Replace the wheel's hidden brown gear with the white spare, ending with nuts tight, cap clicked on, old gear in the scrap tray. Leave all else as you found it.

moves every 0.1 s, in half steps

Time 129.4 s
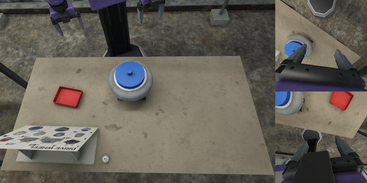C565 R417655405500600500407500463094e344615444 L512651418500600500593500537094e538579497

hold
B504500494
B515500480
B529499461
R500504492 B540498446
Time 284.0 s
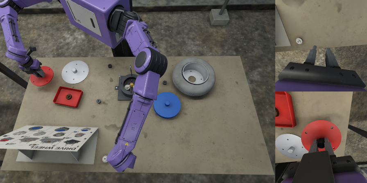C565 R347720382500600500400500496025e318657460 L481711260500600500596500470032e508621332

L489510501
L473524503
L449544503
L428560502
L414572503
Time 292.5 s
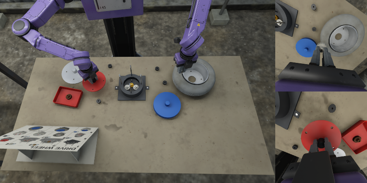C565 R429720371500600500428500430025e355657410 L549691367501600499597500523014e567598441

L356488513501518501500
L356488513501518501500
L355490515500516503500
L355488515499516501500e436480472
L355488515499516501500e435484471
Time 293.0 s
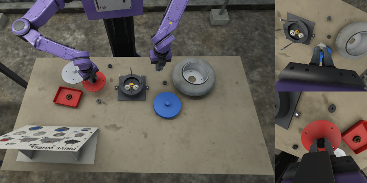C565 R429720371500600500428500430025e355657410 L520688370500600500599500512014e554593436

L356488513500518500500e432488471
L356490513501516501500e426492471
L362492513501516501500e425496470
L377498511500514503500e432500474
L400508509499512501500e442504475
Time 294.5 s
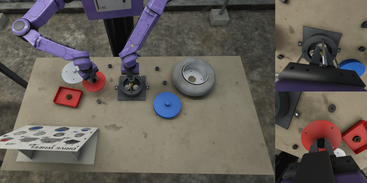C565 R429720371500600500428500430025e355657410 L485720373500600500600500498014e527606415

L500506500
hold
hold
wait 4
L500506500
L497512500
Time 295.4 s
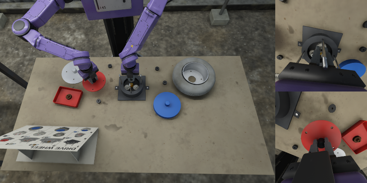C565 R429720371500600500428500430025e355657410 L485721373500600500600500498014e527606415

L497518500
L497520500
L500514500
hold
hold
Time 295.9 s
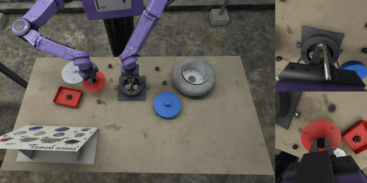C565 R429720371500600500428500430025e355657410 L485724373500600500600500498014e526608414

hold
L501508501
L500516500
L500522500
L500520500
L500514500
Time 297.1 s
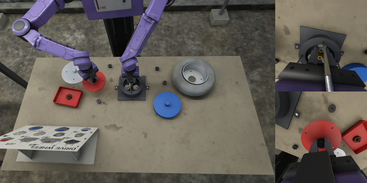C565 R429720371500600500428500430025e355657410 L485728373500600500600500498023e525611413

L500468503
L500438500
L500414500e527454527
L500392500
L500382500
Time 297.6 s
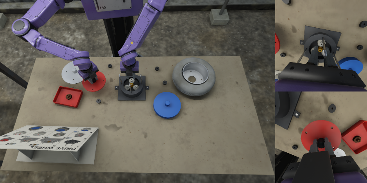C565 R429720371500600500428500430025e355657410 L485716373500600500600500498023e528604417

L501382501
L501390501
L501414501
L499438501
L500466500
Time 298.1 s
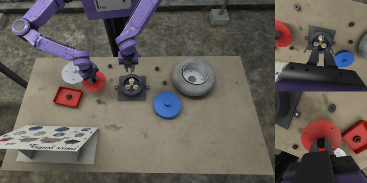C565 R429720371500600500428500430025e355657410 L485695373500600500600500498023e532594425

hold
L500494500
hold
hold
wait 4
R508486500 L516500503500498500540e517502502
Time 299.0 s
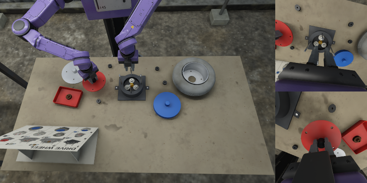C565 R429720371500600500428500430025e355657410 L485693373500600500600500498023e532593425

R520470499 L536502508500494500540
R540442498 L567502515500488500540
R556420497 L595502521500482500517
R571402496e552456458 L616502526500476500500
R576394496e561452456 L628504529500474500500
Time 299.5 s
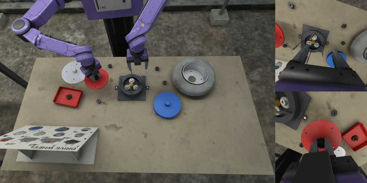C565 R437709370500600500428500430025e360652405 L498694375500600500600500507076e541591430

R582396496e564454458 L632508530500472500500
R586406494 L635514530500474500500
R600432493 L635520530500474500500e573502547
R614456493 L635526530501474499500e570508547
R628478492 L635528530501474499500e567512545
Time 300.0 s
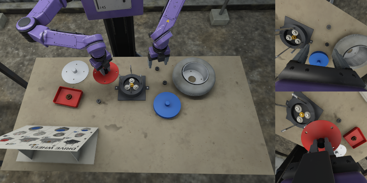C565 R455692369500600501428500430025e376643397 L525697381499600499597501525076e556590440

R635488490499502499500 L635530530501472499500e560514544
R631492492 L635530530501472499500e556516545
R620494492 L635530530501472499500e553518543
R595496494 L633528528501474499500e550520543
R568498496 L633528528500474497500e549522541
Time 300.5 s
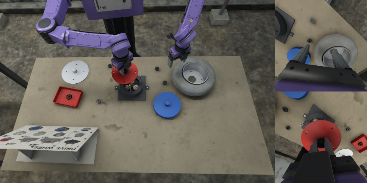C565 R478691367500600501428500431025e400641392 L549702386499600500591501541076e568594449

R538498497 L633528528500474497500
L635528530500474497500
L635528530500472500500
R500500500 L633528528500472500500e540534533
L626528527500474500500e537536528
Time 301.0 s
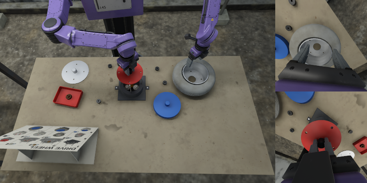C565 R485690367500600500428500431025e405641393 L576708392499600500582501557076e577599457

L617526525500478497500e532534524
L593520522500482497500
L567512515500486497500
L537506509
hold
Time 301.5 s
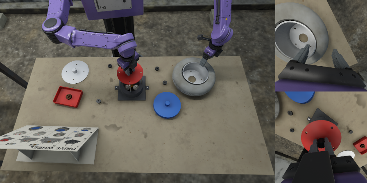C565 R485691367500600500428500431025e405641393 L597713397500600500573501569076e582605461

hold
hold
hold
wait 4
R500508500 L500510500
R497520500 L500524500
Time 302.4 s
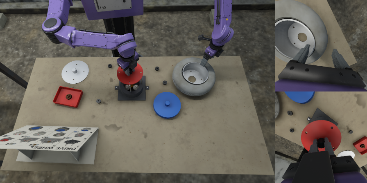C565 R485691367500600500428500431025e405641393 L597713397500600500572500569076e582605461

R497528500 L499548499
R499528499 L499566499e514538475
R500518500 L499576499
L500574500500500500500
L499560501
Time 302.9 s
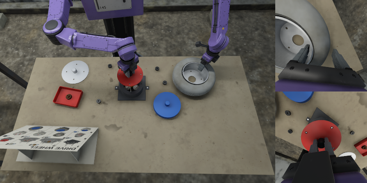C565 R485696366500600500428500431025e405644393 L597725396500600500573500569076e585612455

L499542501
L499522501
L500508500500500500460
L500504500500500500460
L500502500500500500460
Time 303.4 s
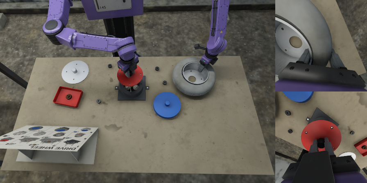C565 R485696367500600500428500431025e405644393 L597731397500600500573500569056e585615453

L500502500500500500460
R500500500 L500502500500500500460
L500502500500500500460
hold
L500494500497500503500
L499486499496500504500
L499476499495500506500
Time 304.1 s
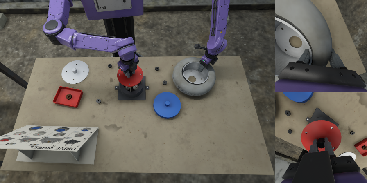C565 R485696366500600500428500431025e405644393 L597731397500600501573500569056e585614453

L497464497493500507500
L496448496e508486542
L494438497e508482548
L496444499
L496454499
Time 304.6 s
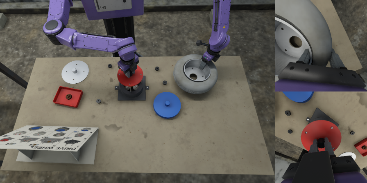C565 R485696366500600500428500431025e405644393 L597722396499600500573501569056e585611457

L499470499
L497480497493500505500
hold
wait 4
R496496504
hold
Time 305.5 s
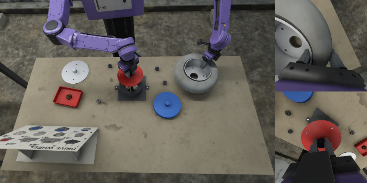C565 R485696366500600500428500431025e405644393 L597721396500600500573500569056e584609458

hold
hold
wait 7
R497504503
R497512503
R497520503e503518500
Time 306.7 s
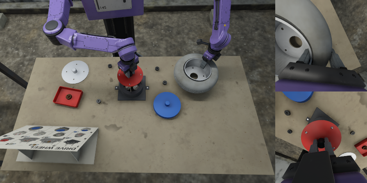C565 R485697367500600500428500431025e404644393 L597721396500600500573500569056e584609458

R496524502
R497518503
hold
hold
hold
hold
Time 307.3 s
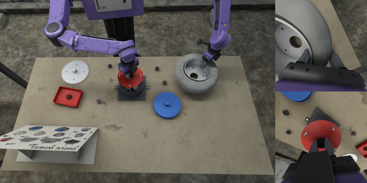C565 R485700367500600500428500431025e404647393 L597721396500600500573500569056e584609458

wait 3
R496510502
R496528502
R496556502e500532503
R497576503e504544504
R497590503e505554507
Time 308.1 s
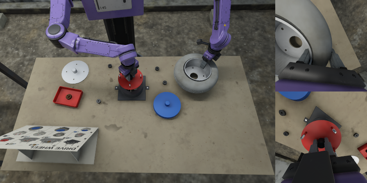C565 R485708366500600500428500431025e405651393 L597721396500600500573500569056e584609458

R497590503e506552508
R497574503e507542507
R497554503e503528506
R497530503e503516503
R497514503500500500521e504508501
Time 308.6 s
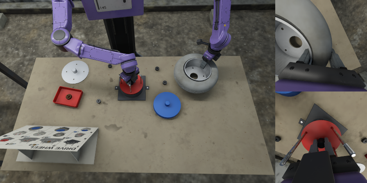C565 R485722367500600500428500431025e405659394 L597721396500600500573500569056e584609458

hold
hold
hold
R499496501
R499480501
R499458501
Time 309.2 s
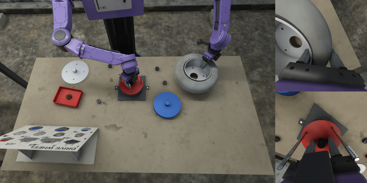C565 R485722367500600501428500431046e406659394 L597721396500600500573500569056e584609458

R496424502e494462492
R496396502e491450492 L494488500
R496378502e494440492 L486480495
R497376503e498430493 L474470487
R497396503e501442496 L453456474
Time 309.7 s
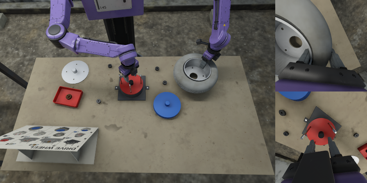C565 R485706367500600500428500431046e404649393 L597720396500600500573500569056e583608457

R497422503500496500500e499458499 L436442464
R496454502500466500500e500486500 L417428458
R497478500500432500500e501508501 L406420455
R497492503500406500500e504526501 L397414456
R497498503500394500500e507530501 L393414457
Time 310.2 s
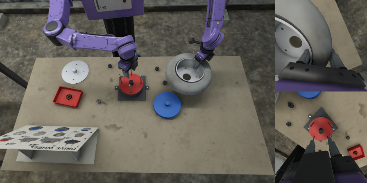C565 R485694367500600500450500413046e405645393 L581708388500600500573500569056e576600453

R497498503500392500500 L392414462
R496498502500396500504e502534504 L392414465
R485498505499418499500 L391412469
R470500513499444499500 L388414475
R443500521499460499500 L383420478e459464506
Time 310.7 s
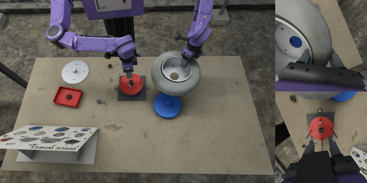C565 R484693367500600501509501400050e404651393 L562694381500600500573500569056e565590451

R421500528499464501500 L379430482e459468504
R403502533500460500500 L372446487e459472498
R393504538500456500500 L368464491e453476493
R387510538501452501500 L364476499e450478490
R386520540501452501500 L363484506e448480489
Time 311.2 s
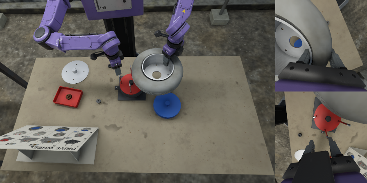C565 R465694373501600500540499408050e385655395 L535684378500600500572500569056e553584447

R386530540501452501500 L363484511493500507500e447480493
R386542543501452501500 L366486517e447482496
R386548543500452503500 L376488521e453484498
R385550541500452503500 L392492521
R385550541501452501500e399536582 L419498518
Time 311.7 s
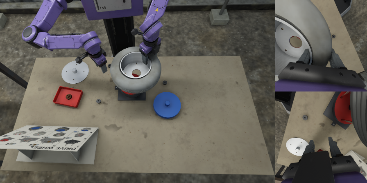C565 R445701380500600500566500425050e364663406 L511683381500600500572500569056e539581444

R386550540500450500500e403530590 L444502514
R387552541500450500500e406522598 L471500509
R387552541499450501500e410506602
R387552541500452503500e415488604
R386550540500452503500e416456602 L497492500
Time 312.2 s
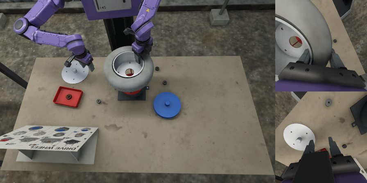C565 R420713388500600500589499455050e344667426 L502685383500600500572500569056e536580443

R386550540501452501500
R387550538500452500500
R393548538500452500500 L499490499
R403542536500456500500
R424532528500464500500
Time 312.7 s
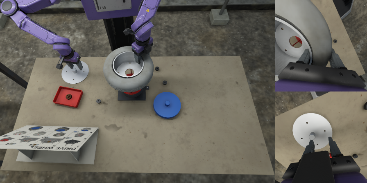C565 R397723396500600500599500486050e331653445 L502685383500600500572500569056e535580443

R444524520500474500500
R468514512
R483506507
hold
hold
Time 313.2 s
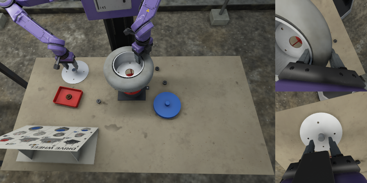C565 R390726398500600500600500497050e329647450 L502685383500600500572500569056e536580443

hold
hold
hold
hold
hold
hold
hold
R501500501
R503500503
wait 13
R499510501 L499502501
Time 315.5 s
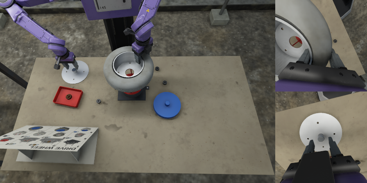C565 R391727398500600500600500497050e329647450 L502685383500600500572500569056e536580443

R499522501 L500514500
R499540501 L500522500
R500550500 L499520499
R500548500 L499510499
R499538501
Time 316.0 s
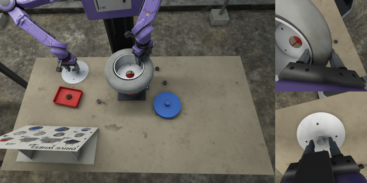C565 R390734398500600501600500497050e330650449 L502690383500600500572500569056e534582440

R499522501
hold
R500502503
R500500503497498500460 L497490500
R500500503499498501460
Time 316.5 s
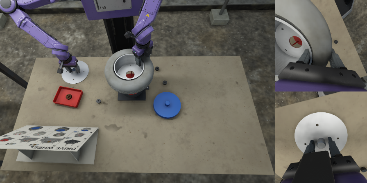C565 R390737398500600500600500497031e330652448 L502690383500600500573500569056e534582440

R499498501500500500468
R499498501500500500500
hold
R500490503
R500478503
R501462501
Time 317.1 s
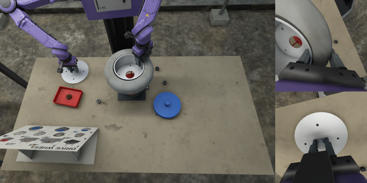C565 R390736398500600500600500498027e330651448 L502690383500600500572500569056e534582440

R500452500
R501452501
R500460503
R500474503
hold
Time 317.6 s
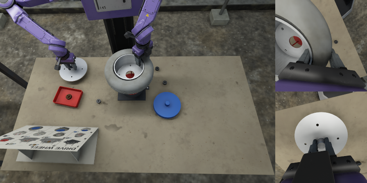C565 R390728398500600500600500498027e329648450 L502690383500600500572500569056e534582440

hold
hold
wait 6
R507484501 L499498501
R517470496 L499506501
R533446490 L499514501
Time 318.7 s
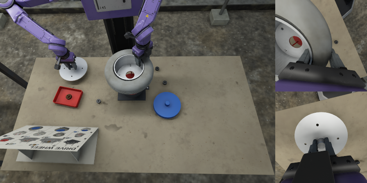C565 R392726398500600500600500498027e329648450 L502692383500600500573500569056e534582440

R547426486 L500518500
R559410483
R567398480 L500502500
R570392479
R571392478
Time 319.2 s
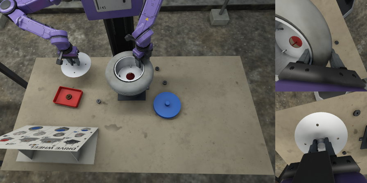C565 R404707394500600500600500497027e332652441 L502695383500600500572500569056e533583438

R567398480e541522419
R561408483e544514421
R547426486
R535446491
R520468496
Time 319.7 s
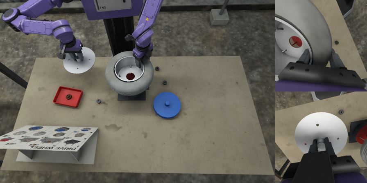C565 R414692390500600500600500498027e340655426 L502695383500600500573500569056e533583437

hold
R501492501
hold
hold
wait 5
L497502500
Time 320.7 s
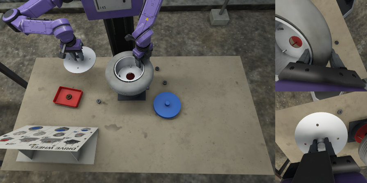C565 R415691390500600500600500498027e341654425 L502695383500600500572500569056e533583437

L497516500
L499540501e506516481
L497558500
L499570501
L499574501
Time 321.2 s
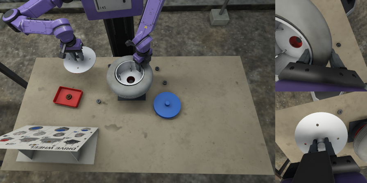C565 R415691390500600500600500498027e341655425 L502706383500600500572500569056e531587432

L499562501495500506500
L499548501496500504500
L499532501497500503500
L501520501497500503500
L500508500497500503500
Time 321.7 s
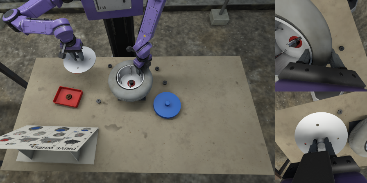C565 R415691390500600500600500498027e341654425 L502716383500600501572499569056e528593425

L501502501499500501500
hold
hold
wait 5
L500502503499500501520
hold
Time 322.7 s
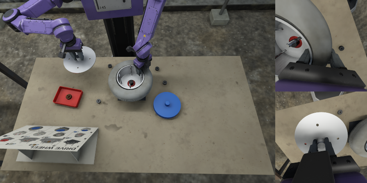C565 R415691390500600500600500498027e341655425 L502716383500600501572499569056e528593425

hold
hold
R501498501
R514498496 L500486500
R529498491 L500470500
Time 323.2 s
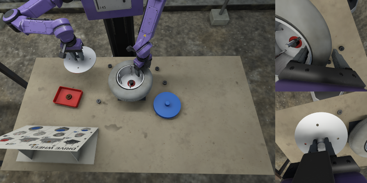C565 R416691390500600500600500498027e341655425 L502715383500600500572500569076e528593425

R560496481 L500438500e523470534
R589496473 L501410501e531458549
R613496464 L506396503e536454559
R627496461 L509400505500498500470e531458561
R634498459 L523428516500492500500
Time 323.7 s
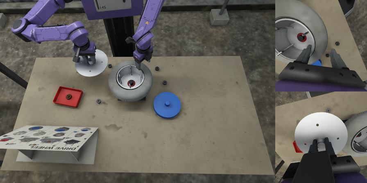C565 R435691383500600501600501498027e355657410 L503698384500600499572501569049e533585435

R638498457e625508424 L538458529500486500500
R638496457e628504435 L563496546501476499500
R638496457e632502446 L584524559503470500500
R638496457e635500458 L593552565503466500500
R636496456 L590572562500468500500
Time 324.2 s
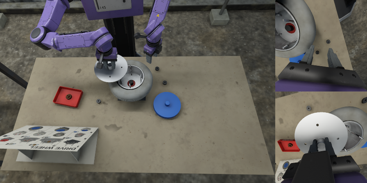C565 R459691375499600501600501498027e381657396 L515698392500600500560500580046e539581443

R632496458 L569596549500474500500
R621498461e628494489 L549616536500482500500
R599498468e603500499 L528624523
R572498476 L518622513500494497500
R545498486 L509600508
